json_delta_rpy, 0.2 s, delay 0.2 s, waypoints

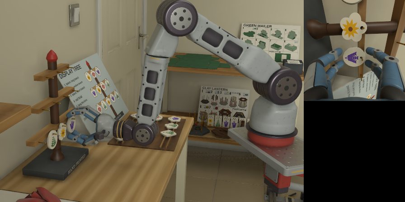R 951 -188 121, 84 -54 0, -1 0 100, 56, tips 19 -36 146, 18 36 146, -18 36 146, -18 -36 147. Base. Camera 1152 1109 614, -33 -89 -30, -94 34 2

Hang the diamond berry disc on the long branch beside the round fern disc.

{"arm": {"position": {"x": -23.9, "y": 12.4, "z": -1.2}, "rotation": {"roll": -0.7, "pitch": 0.2, "yaw": -0.4}, "grip": 0.44, "thumb": {"thumb_x": -0.5, "thumb_y": 0.6, "thumb_z": 0.0}, "index": {"index_x": 0.0, "index_y": -0.6, "index_z": 0.5}, "middle": {"middle_x": 0.0, "middle_y": -0.6, "middle_z": 0.5}, "ring": {"ring_x": 0.0, "ring_y": 0.7, "ring_z": 0.0}}, "base": {"forward": 0.2, "left": -0.2, "turn_left": 0.0}}
